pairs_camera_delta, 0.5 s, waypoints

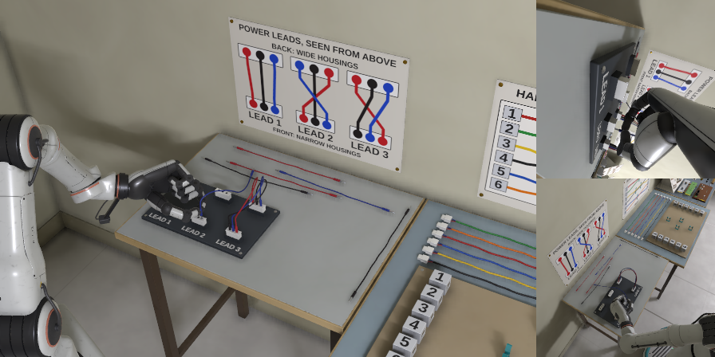R -162 81 1771, 84 52 -16, 48 -58 65, 0, tips 24 57 155, 29 76 157, 9 64 89, -14 61 79, -31 59 72. Base. Camera 2030, -6 -77 -64

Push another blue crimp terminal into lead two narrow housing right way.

position x=-1 y=+2 z=+0 rotation rx=-0.1 ry=+0.0 rz=+0.0 grip=+1 thumb thumb_x=+2 thumb_y=+11 thumb_z=-5 index index_x=+0 index_y=-12 index_z=-7 middle middle_x=+0 middle_y=+1 middle_z=-3 ring ring_x=+0 ring_y=+1 ring_z=-2 little little_x=+0 little_y=+1 little_z=-1
